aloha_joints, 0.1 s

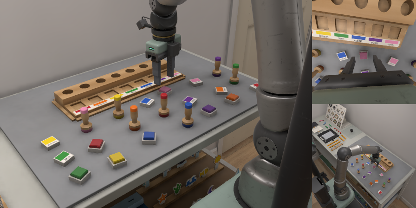R joints 1 10 -4 114 1 56 -17, 459 -36 927, -1 0 -100, 21 -98 0, 54. Torso joints 401. Camera -229 556 1371, 67 -54 -51, -64 -77 -1
[0.026, 0.172, -0.064, 1.991, 0.009, 0.985, -0.305, 0.49, 0.401]

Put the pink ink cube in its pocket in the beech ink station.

[0.024, 0.180, -0.065, 2.021, 0.009, 0.942, -0.292, 0.49, 0.401]
